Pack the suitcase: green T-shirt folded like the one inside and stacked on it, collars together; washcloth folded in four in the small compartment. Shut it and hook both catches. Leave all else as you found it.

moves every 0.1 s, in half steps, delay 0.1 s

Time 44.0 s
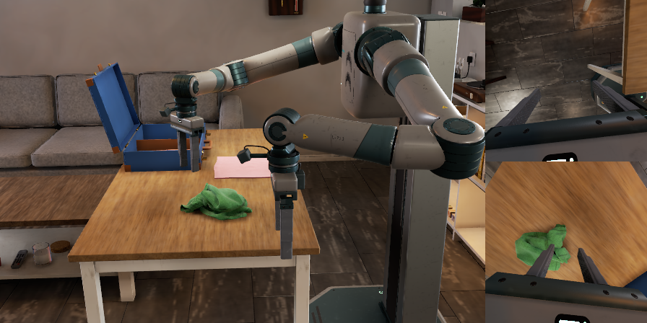C518 R451643661500600500439500579058e489578738 L517638521500600500499500600128e598576498

R504572484500498500497
R504572486
R502564490
R502556496
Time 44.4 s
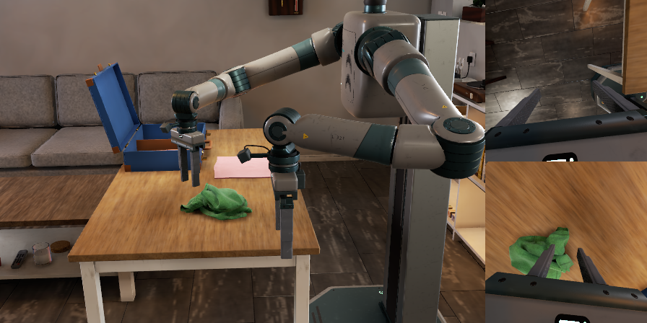C518 R452654658500600500438500579055e491584734 L517638521500600500499500600128e598576498

R502550500
R502548502
R502548502
R502546500
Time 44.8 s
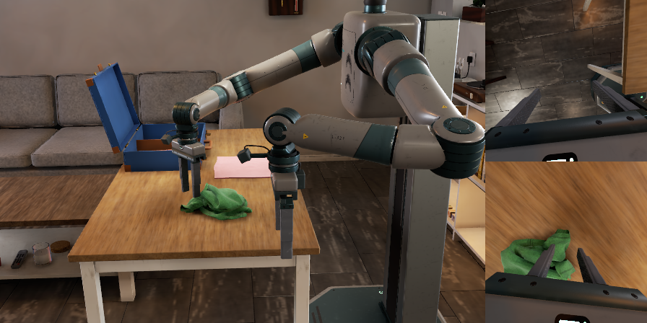C518 R452663658500600500438500579055e492588733 L517638521500600500499500600128e598576498

R500546502
R502544502
R502532502
hold
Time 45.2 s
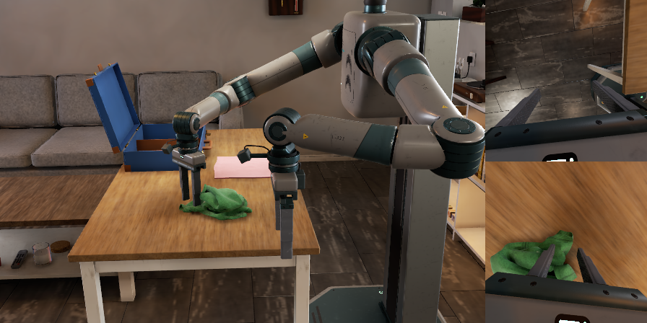C518 R452670658500600500439500579055e494592731 L517638521500600500499500600128e598576498

hold
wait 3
R502504502
R502508502
R502510502
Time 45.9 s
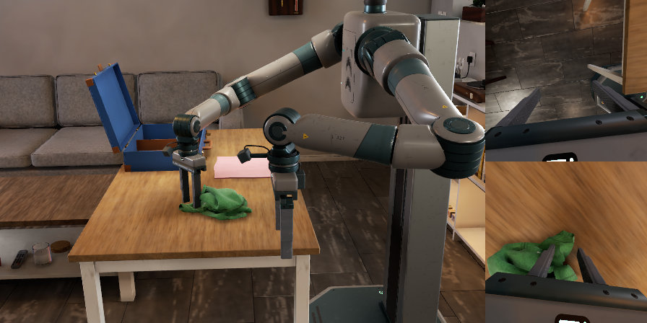C518 R452672658500600500438500579055e494593731 L517638521500600500499500600128e598576498

R502512502
R502512502
hold
hold
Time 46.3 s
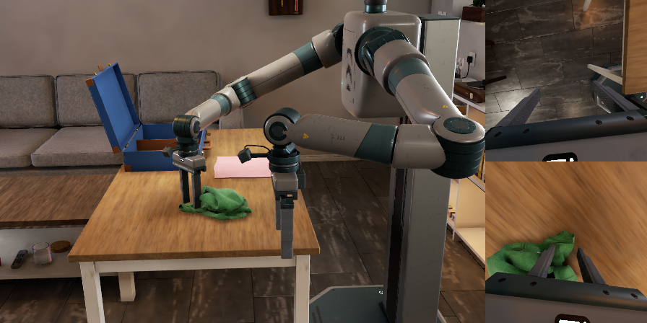C518 R452672658501600500438501579055e495593731 L517638521500600500499500600128e598576498

hold
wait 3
R502510502502502502493
hold
hold
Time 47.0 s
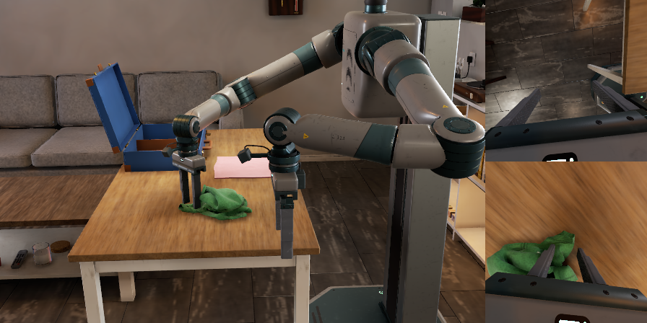C518 R452672658501600499438501579048e495593731 L517638521500600500499500600128e598576498

hold
R500510504502500504492
hold
R500508506502500502492
